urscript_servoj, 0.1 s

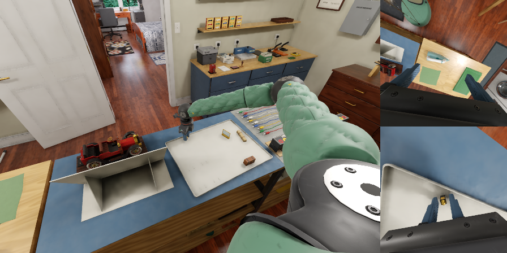R joints 73 56 -103 88 -99 63 4, 773 -450 24, -1 0 -100, 51 -86 0, 27. L joints 36 113 -17 113 116 -101 15, 469 650 656, 0 0 -100, 0 100 0, 110. Torso joints 882. Base. Head -34 41. Camera 131 -45 789, 62 -42 -66, -56 -83 0
servoj([1.2768, 0.9837, -1.7933, 1.5328, -1.7322, 1.1035, 0.0720]) # right
rq_move(193) # right
servoj([0.6318, 1.9726, -0.2983, 1.9759, 2.0212, -1.7612, 0.2656]) # left
rq_move(0) # left
set_torso([0.882])
set_base([0.000, 0.000, 0.0000])
set_head([-0.5895, 0.7205])

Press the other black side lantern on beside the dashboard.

servoj([1.2760, 0.9871, -1.7929, 1.5391, -1.7400, 1.0947, 0.0777]) # right
rq_move(255) # right
servoj([0.6301, 1.9720, -0.2969, 1.9754, 2.0208, -1.7614, 0.2658]) # left
set_base([0.000, 0.000, 0.0004])
